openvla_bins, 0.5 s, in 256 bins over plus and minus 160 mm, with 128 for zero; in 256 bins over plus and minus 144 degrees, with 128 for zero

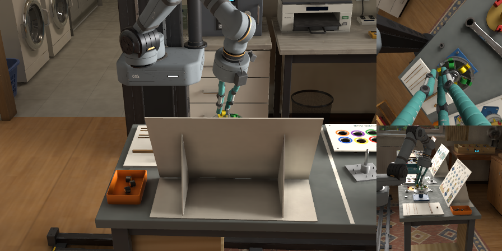R 105 -57 1598, -11 71 70, 99 14 1, 17. Base. Camera 1593, -4 -89 -45

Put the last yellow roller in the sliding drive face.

128 131 130 128 128 128 24 128 128 128
